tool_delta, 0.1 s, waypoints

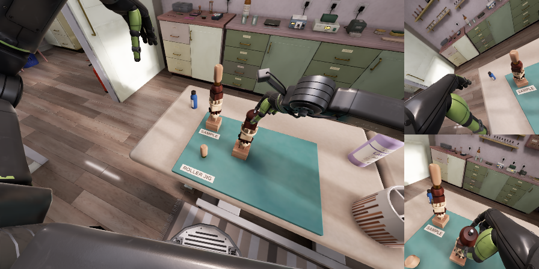R 187 361 384, -34 93 14, 39 0 92, 30, tips 14 16 124, 15 76 125, 7 45 63, -10 43 56, -22 42 51. L -164 172 466, 0 100 0, -16 0 -99, 96, tips 15 12 123, 21 -106 124, 4 -106 125, -13 -107 122, -28 -104 102. Camera 629, 0 77 63, 100 0 0

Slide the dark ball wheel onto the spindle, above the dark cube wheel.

R501500500500500500506t500495500i499505500m500500500r500499500l501499501 L499500500500500500500
